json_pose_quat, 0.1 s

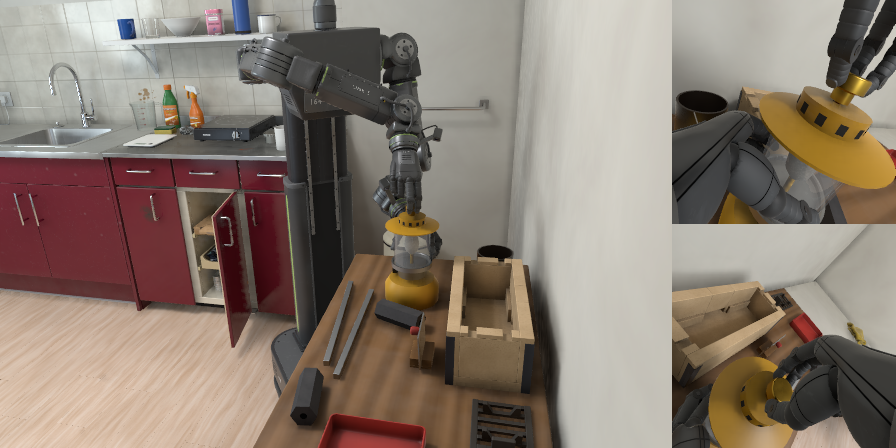R 588 -3 224, 0 0 -100, 93 -38 0, 22, tips 14 26 104, 21 59 105, 5 61 105, -8 33 49, -18 33 45. L 585 2 120, 67 -58 -46, -65 -76 -1, 75, tips 13 4 104, 18 -84 106, 4 -82 106, -9 -79 102, -23 -79 90. Base. Camera 1563 -505 624, -88 30 -37, 34 94 -5
{"right": {"position": [0.588, -0.003, 0.224], "rotation": [0.001, -0.829, -0.559, 0.001], "gripper": 0.022, "thumb": [0.014, 0.026, 0.104], "index": [0.021, 0.059, 0.105], "middle": [0.005, 0.061, 0.105], "ring": [-0.008, 0.033, 0.049], "little": [-0.018, 0.033, 0.045]}, "left": {"position": [0.585, 0.002, 0.120], "rotation": [0.178, 0.801, -0.299, 0.487], "gripper": 0.075, "thumb": [0.013, 0.004, 0.104], "index": [0.018, -0.084, 0.106], "middle": [0.004, -0.082, 0.106], "ring": [-0.009, -0.079, 0.102], "little": [-0.023, -0.079, 0.090]}, "base": [0.000, 0.000, 0.000]}

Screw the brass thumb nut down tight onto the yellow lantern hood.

{"right": {"position": [0.587, -0.006, 0.224], "rotation": [-0.003, -0.768, -0.641, 0.000], "gripper": 0.024, "thumb": [0.013, 0.025, 0.104], "index": [0.020, 0.059, 0.105], "middle": [0.005, 0.062, 0.105]}, "left": {"position": [0.585, 0.002, 0.117], "rotation": [0.176, 0.803, -0.297, 0.486], "gripper": 0.059, "thumb": [0.010, -0.013, 0.105], "index": [0.017, -0.081, 0.107], "middle": [0.004, -0.076, 0.105], "ring": [-0.010, -0.076, 0.102], "little": [-0.024, -0.081, 0.089]}, "base": [0.000, 0.000, 0.001]}
